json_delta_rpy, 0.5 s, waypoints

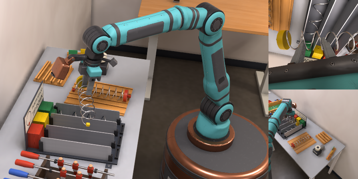R 570 590 1000, 13 5 -99, -67 74 -5, 43. Base. Camera 51 1907 2013, 20 -79 -58, -95 -30 9

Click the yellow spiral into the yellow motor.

{"arm": {"position": {"x": 7.3, "y": 40.6, "z": 2.5}, "rotation": {"roll": -2.8, "pitch": 5.2, "yaw": 35.6}, "grip": 0.28}}
